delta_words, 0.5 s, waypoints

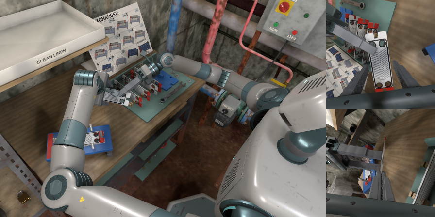R -113 726 701, -74 44 -50, 10 82 57, 2. L -169 722 688, 10 82 57, -15 58 -80, 73. Base. Camera 848, 8 75 65, 99 -11 0

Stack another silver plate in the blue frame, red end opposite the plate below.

R right 0 tipaway 0 close 2 L down 5 away 4 tipaway 0 close 18 B500500500
